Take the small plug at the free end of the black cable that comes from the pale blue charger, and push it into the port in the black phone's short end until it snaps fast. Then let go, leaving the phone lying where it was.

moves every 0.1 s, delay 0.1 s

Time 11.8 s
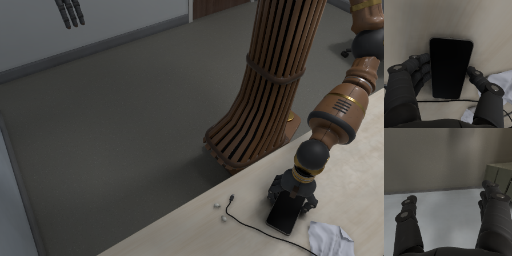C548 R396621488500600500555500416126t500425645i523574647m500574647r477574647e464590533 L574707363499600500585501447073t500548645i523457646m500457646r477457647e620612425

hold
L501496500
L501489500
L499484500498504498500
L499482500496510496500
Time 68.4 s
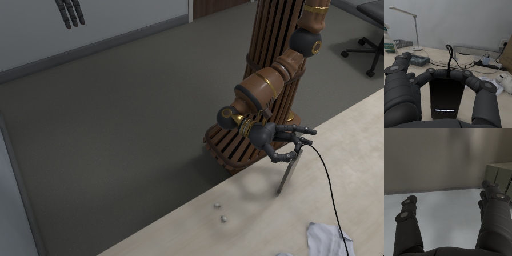C548 R396621488500600500555500416126t500425645i523574647m500574647r477574647e464590533 L574668378578496438438499422005t500513629i523423645m500490632r477422645e589631461

L501500501
hold
hold
Lt500486490i500494497m500522484r500493497
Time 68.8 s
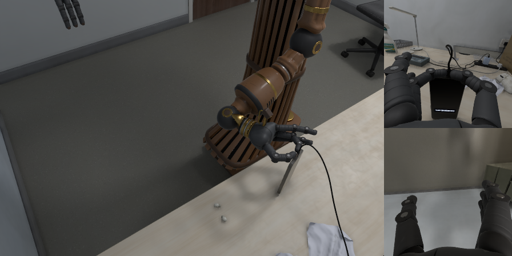C548 R396621488500600500555500416126t500425645i523574647m500574647r477574647e464590533 L574668379578496438438500422005t500513629i523423645m500490632r477422645e590631461

L500500500i500487493r500487493
Li500487493r500487492
Li500487492r500487492
Li500488491r500488491
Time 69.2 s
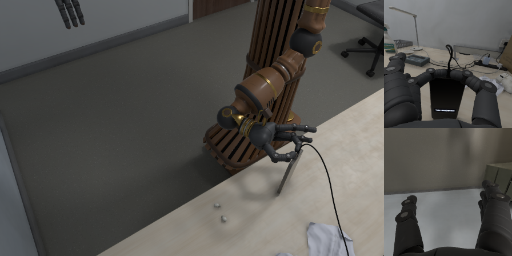C548 R396621488500600500555500416126t500425645i523574647m500574647r477574647e464590533 L574668379578496438438500422005t500513629i523411639m500491632r477410638e590631461

Li500488491r500489491
Li500491492r500496496
Lr500495496
hold
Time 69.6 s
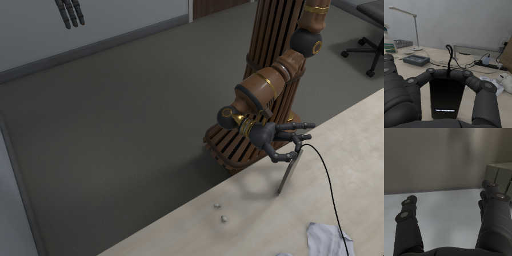C548 R396621488500600500555500416126t500425645i523574647m500574647r477574647e464590533 L574668379578496438438500422005t500513629i523398629m500491632r477402633e590631461

hold
L506499496503500503500
L512499491506500507500
L517500487508500511500
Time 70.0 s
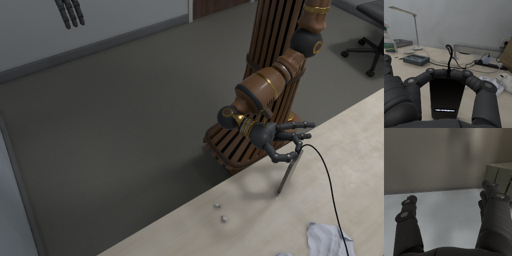C548 R396621488500600500555500416126t500425645i523574647m500574647r477574647e464590533 L576668377578501438438500422005t500513629i523398628m500490632r477399630e594631460

L520500485510500513500
L521502484510500513500
L521502483510500513500
L520504484511498513500
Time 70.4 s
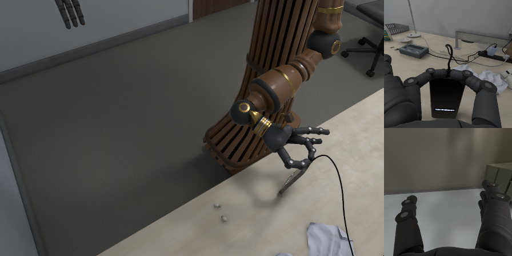C548 R396621488500600500555500416126t500425645i523574647m500574647r477574647e464590533 L584669370576525440438500422005t500513629i523398628m500490632r477398630e608628454

L520507486511497514500
L520509489510495514500
L521510491509494513500
L521511493509493513500
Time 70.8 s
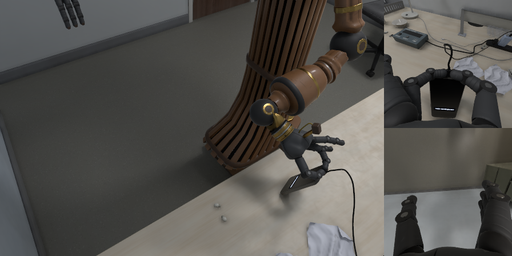C548 R396621488500600500555500416126t500425645i523574647m500574647r477574647e464590533 L593673365571549449442500418005t500513629i523398628m500490632r477398630e620621442

L520512495509492513500
L519513498508491513500
L520514500507491513500
L519514502507491513500
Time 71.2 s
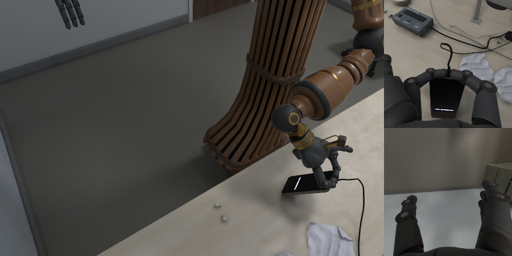C548 R396621488500600500555500416126t500425645i523574647m500574647r477574647e464590533 L603681363564570467454500411005t500513629i523398628m500490632r477398630e630612433

L519515503507490514500
L518516505506490514500
L517517506506491514500
L515519506505492515500
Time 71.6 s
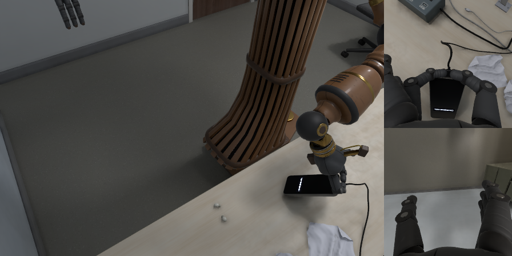C548 R396621488500600500555500416126t500425645i523574647m500574647r477574647e464590533 L609687365553583481466500406005t500513629i523398628m500490632r477398630e639602427

L514519506505492515500
L513520507505493516500
L512521506504494516500
L510521504503496515500
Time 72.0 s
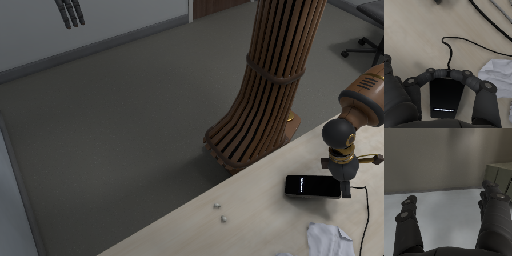C548 R396621488500600500555500416126t500425645i523574647m500574647r477574647e464590533 L615697368534594493477501403005t500513629i523398628m500490632r477398630e645594425

L507519503503497514500
L506518501503499513500
L504518500502500512500
L503516500502500511500
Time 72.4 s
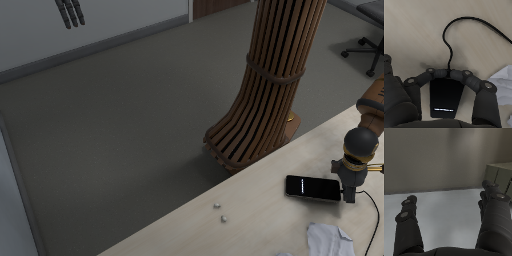C548 R396621488500600500555500416126t500425645i523574647m500574647r477574647e464590533 L618706369514599498480501402005t500513629i523398628m500490632r477398630e646594426

L502511500501500509500
L501506500
L500501501500500501500
hold
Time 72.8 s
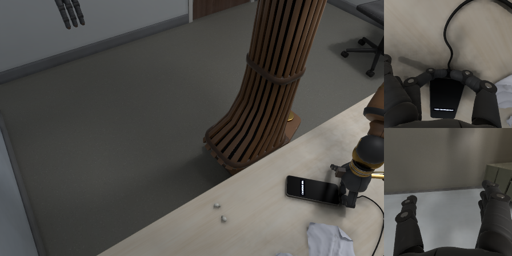C548 R396621488500600500555500416126t500425645i523574647m500574647r477574647e464590533 L618710369504600500481500402005t500513629i523398628m500490632r477398630e646595426

L500500500
hold
hold
L500501500t500489493i500500501m500517489r500497497
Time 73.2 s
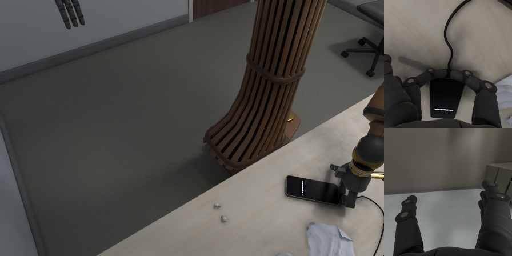C548 R396621488500600500555500416126t500425645i523574647m500574647r477574647e464590533 L618710369504600500481500402005t500513629i523397628m500490632r477398630e646595426

Lt500496498i500500501m500506497r500499499
Lt500501500i500501500m500499500r500500501
Lt500502500i500501500m500498500r500500501
Lt500504500m500496500
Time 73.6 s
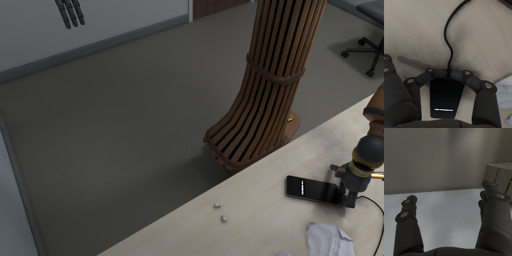C548 R396621488500600500555500416126t500425645i523574647m500574647r477574647e464590533 L618710369504600500481500402007t500514629i523398629m500489631r477399630e646596427

L501500500t500505500m500495500
L501494500t500512501m500486500r500499500
L500486500t500518500i500500501m500481499r500499499
L495480501t500514500m500485499
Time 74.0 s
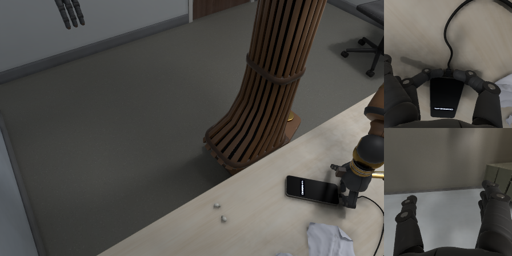C548 R396621488500600500555500416126t500425645i523574647m500574647r477574647e464590533 L618708369504600499481500402029t500524630i523397628m500477631r477399630e648593425

L487477503500501501500t500509500
L473480505501501502500i500501501
L463485507501501503500
L465488506
